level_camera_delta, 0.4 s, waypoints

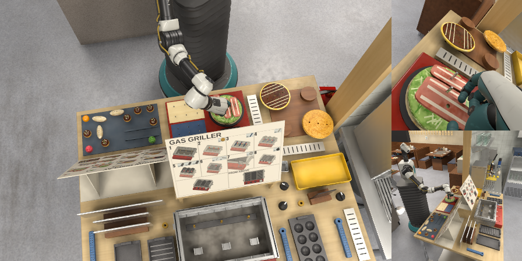R 68 1453 683, -2 100 8, 99 1 11, 18, tips 18 24 107, 17 69 108, 6 45 63, -10 43 56, -22 42 51. Base. Camera 1538, -2 93 37, 100 2 0

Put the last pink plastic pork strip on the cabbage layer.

R506503500497496497485t501511496i502490496m500500500r500500500l501499501 B500499500
